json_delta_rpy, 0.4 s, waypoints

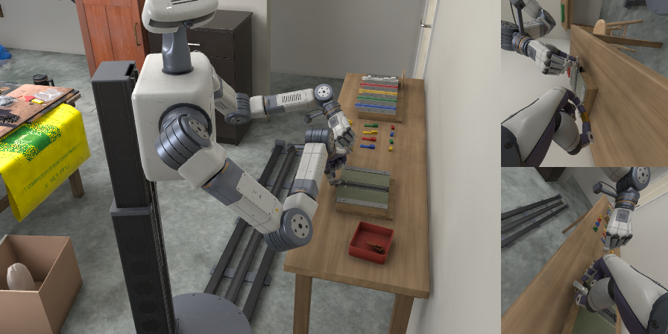R 500 112 54, 24 -9 -97, 34 94 0, 14, tips 15 26 125, 15 68 125, 6 43 73, -10 41 65, -21 39 58. L 604 268 61, 67 -24 -70, 34 94 0, 8, tips 18 -30 107, 19 -62 109, 7 -45 63, -10 -43 56, -22 -42 50. Base. Camera 179 -1177 925, 4 84 -54, 100 -5 -1

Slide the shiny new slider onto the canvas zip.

{"right": {"position": {"x": -13.7, "y": -13.4, "z": 7.1}, "thumb": {"thumb_x": 0.2, "thumb_y": -0.7, "thumb_z": -0.5}, "index": {"index_x": -0.1, "index_y": -0.1, "index_z": -0.3}, "middle": {"middle_x": 0.2, "middle_y": 0.2, "middle_z": 1.2}, "ring": {"ring_x": -0.1, "ring_y": 0.2, "ring_z": -0.4}, "little": {"little_x": 0.0, "little_y": 0.0, "little_z": 1.2}}, "left": {"position": {"x": -0.2, "y": 0.0, "z": 0.1}, "grip": 0.00, "thumb": {"thumb_x": 1.6, "thumb_y": -19.3, "thumb_z": -11.1}, "index": {"index_x": 3.4, "index_y": 22.6, "index_z": -16.0}, "middle": {"middle_x": 0.0, "middle_y": 0.4, "middle_z": 0.4}, "ring": {"ring_x": -0.2, "ring_y": 0.6, "ring_z": -0.1}, "little": {"little_x": 0.5, "little_y": 0.5, "little_z": 0.3}}, "base": {"forward": 0.1, "left": -0.1, "turn_left": 0.0}}
